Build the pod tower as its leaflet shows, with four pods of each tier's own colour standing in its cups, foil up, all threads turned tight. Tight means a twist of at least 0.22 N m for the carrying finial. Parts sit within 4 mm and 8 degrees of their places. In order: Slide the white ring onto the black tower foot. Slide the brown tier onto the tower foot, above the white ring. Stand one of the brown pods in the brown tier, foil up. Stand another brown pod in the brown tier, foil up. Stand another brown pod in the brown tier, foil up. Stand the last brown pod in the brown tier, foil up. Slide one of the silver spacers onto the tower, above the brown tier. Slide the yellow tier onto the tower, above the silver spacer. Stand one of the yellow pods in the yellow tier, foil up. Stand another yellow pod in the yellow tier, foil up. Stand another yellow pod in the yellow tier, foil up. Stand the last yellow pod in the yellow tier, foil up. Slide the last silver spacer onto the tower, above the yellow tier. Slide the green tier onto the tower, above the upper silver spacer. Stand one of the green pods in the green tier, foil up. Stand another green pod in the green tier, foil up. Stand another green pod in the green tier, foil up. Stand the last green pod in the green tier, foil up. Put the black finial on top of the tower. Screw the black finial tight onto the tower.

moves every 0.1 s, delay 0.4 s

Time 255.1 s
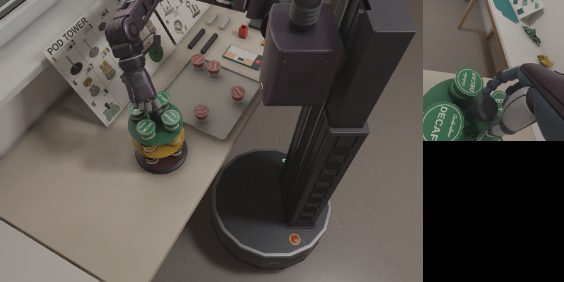C556 R463693406501600501539500408017t497518605i528558605m506538559r492535552l482534547e475652487

Rt513510498i491487495
Rt513511497
Rt513512496i491486494
Rt513514495i492486494
Rt513516495
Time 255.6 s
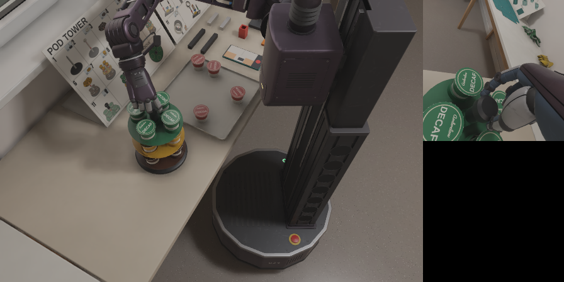C556 R463693406501600501539500408009t500524605i527554605m506538559r492535552l482534547e475652487

Rt511517495i495485495
Rt509518495
Rt503500499i497501500
Rt501497500i499505501
Rt500496500i499505500
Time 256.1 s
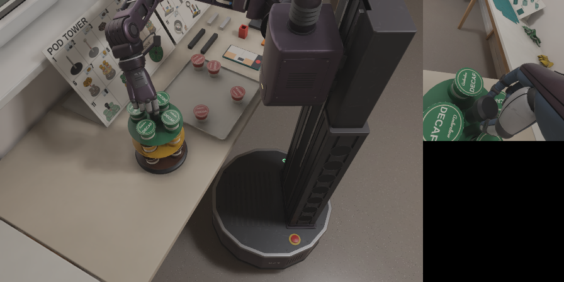C556 R463693406501600501539500408017t509518605i517558605m506538559r492535552l482534547e475653487

Rt496498500i504503500
Rt489501500i511500500
Rt484505500i516495500
Rt485507500i515493500
Rt493509500i506491499
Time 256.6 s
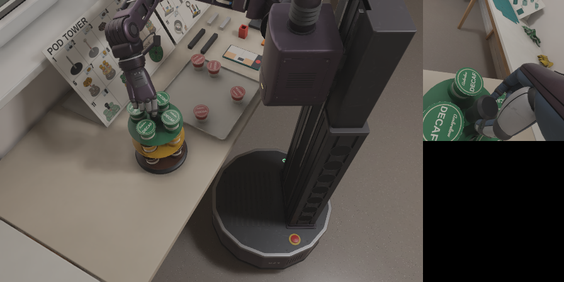C556 R463693406501600501539500408023t514515605i512562605m506538559r492535552l482534547e475652487

Rt504513500i497488498
Rt511517498i491484495
Rt514511499i492486496
Ri492487496
Rt512508498
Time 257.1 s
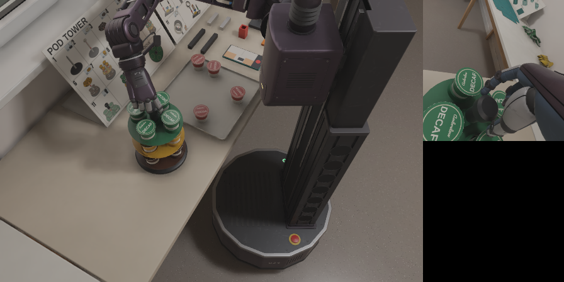C556 R463693406501600501539500408014t496520605i529556605m506538559r492535552l482534547e475652487

Rt512509498i492487495
Rt512511497i492487495
Rt512512496i492486494
Rt512514495i493486494
Rt512515495i495485495
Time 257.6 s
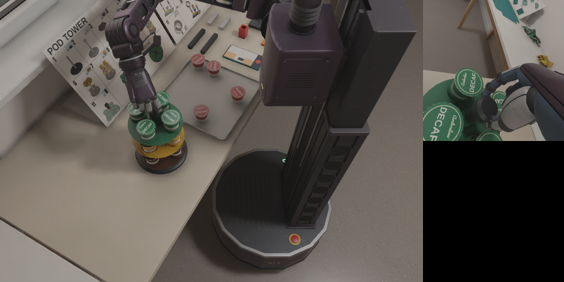C556 R463693406501600501539500408009t502524605i525554605m506538559r492535552l482534547e475652487

hold
Rt504499500i497501500
Rt502497500i499503500
Rt501496500i499505500
Rt499497500i502504500
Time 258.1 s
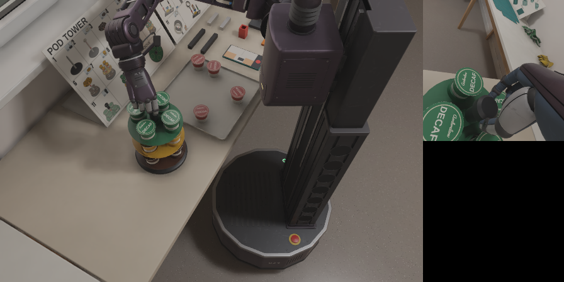C556 R463693406501600501539500408016t510519605i515558605m506538559r492535552l482534547e475653487

R501500499t492499500i508501500
Rt485503500i514497500
Rt483507500i515493500
Rt490508500i510492500
Rt500512500i501489499
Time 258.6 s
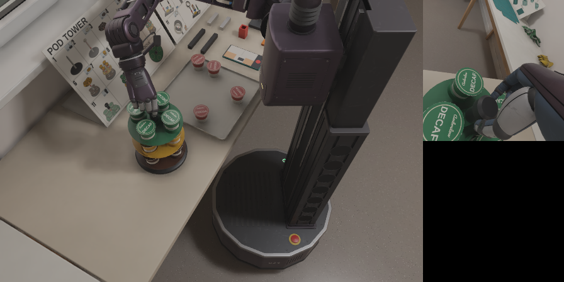C556 R463693406501600501539500408023t514514605i512562605m506538559r492535552l482534547e475652487

Rt509516499i493485497
Rt512517498i491484495
Rt513510499i492487496
Rt513510498i492487495
Rt513510498i491487495
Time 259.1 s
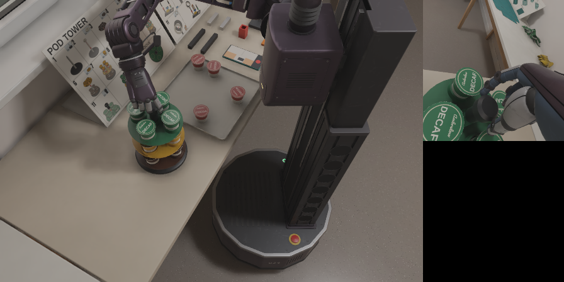C556 R463693406501600501539500408012t497522605i529555605m506538559r492535552l482534547e475652487

Rt513511497i491487494
Rt513513496i492486494
Rt513515495i493486494
Rt512516495i495485495
Rt511517495
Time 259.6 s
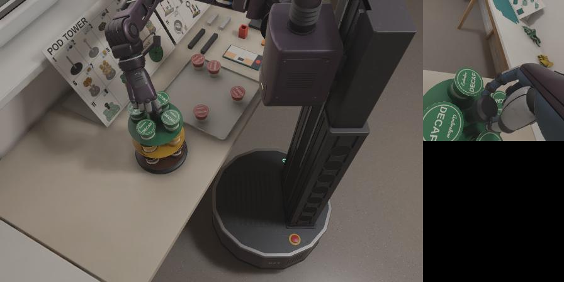C556 R463693406501600501539500408011t502522605i525555606m506538559r492535552l482534547e475653487

Ri499484496
Rt503499500i498502500
Rt502496500i498505500
Rt500496500
Rt495498500i505503500
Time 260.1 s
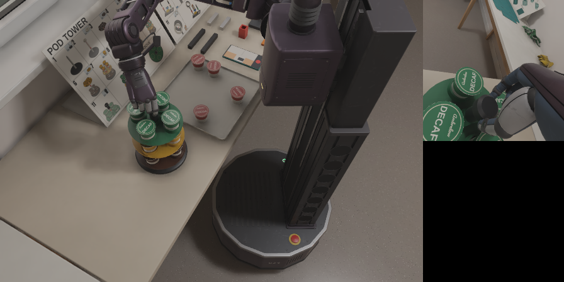C556 R463694406501600501539500408017t512518605i514558605m506538559r492535552l482534547e475653487

Rt488501500i512499500
Rt483505500i516495500
Rt487508500i513492500
Rt496510499i505490499
Rt506514499i496487497
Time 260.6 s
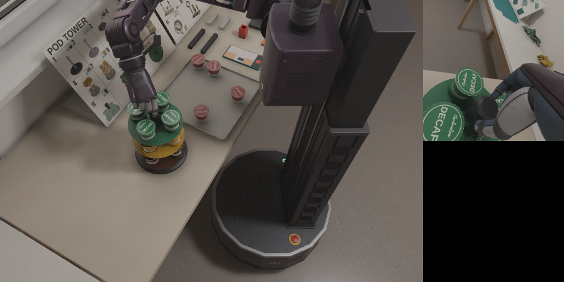C556 R463693406501600501539500408023t513514605i513563605m506538559r492535552l482534547e475652487

Rt511517498i491484495
Rt513511499i491486496
hold
Rt513510498i492487495
Rt513511497
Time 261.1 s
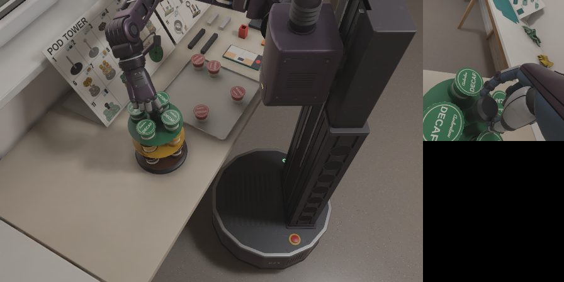C556 R463693406501600501539500408009t498524605i529554605m506538559r492535552l482534547e475652487

Rt513512496i492486494
Rt513514496i492486495
Rt513515496i493485495
Rt512516495i495485495
Rt511518495
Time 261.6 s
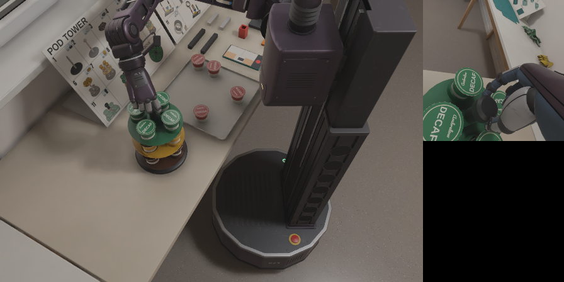C556 R463693406501600501539500408012t502522605i524556605m506538559r492535552l482534547e475653487

Rt505500500i497501500
Rt503497500i498504500
Rt502496500i499505500
Rt498497500i502503500
Rt490500500i509500500
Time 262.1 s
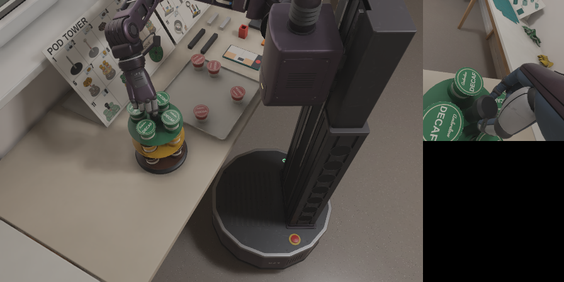C556 R463693406501600501539500408017t512518605i514558605m506538559r492535552l482534547e475653487

Rt484504500i515496500
Rt483507499i515493499
Rt491509499i508492499
Rt502512499i499489498
Rt510516499i492485497
